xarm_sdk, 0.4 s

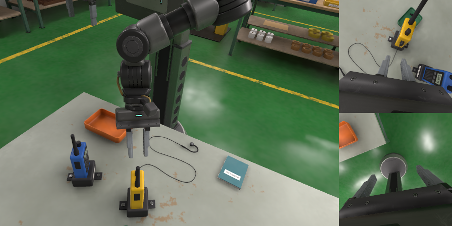R 365 -126 283, 0 0 -100, 0 -100 0, 110. L 643 369 115, 36 33 -87, 72 -70 3, 30. Camera 965 610 599, -68 -35 -64, -53 84 11
right.set_servo_cartesian([365.4, -125.6, 282.5, -180.0, 0.0, 0.0])
right.set_gripper_position(850)
left.set_servo_cartesian([642.7, 368.6, 115.0, 178.0, -29.1, 46.9])
left.set_gripper_position(230)

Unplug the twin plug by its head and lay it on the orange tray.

right.set_servo_cartesian([365.3, -125.6, 282.2, -180.0, 0.0, 0.0])
left.set_servo_cartesian([647.0, 371.3, 108.7, 180.1, -30.0, 38.4])
